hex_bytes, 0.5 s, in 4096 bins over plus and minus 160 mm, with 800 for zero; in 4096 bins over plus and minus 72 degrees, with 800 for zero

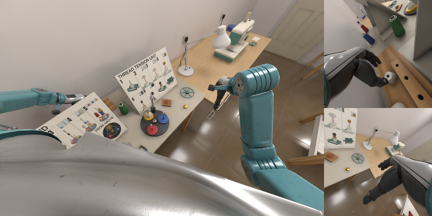R 247 388 307, 0 100 0, 30 0 95, 96, tips 15 -12 123, 21 106 124, 4 106 125. L -496 595 386, -1 100 0, -65 -1 -76, 50, tips 15 -14 125, 24 -79 126, 6 -79 126. Base. Head 17 58. Camera 1531, 0 84 54, 100 0 0

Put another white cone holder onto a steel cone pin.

8008008008008008000008008008008008008008008008007F98388E98008037F67AB800800800800800800800800800800800800800800
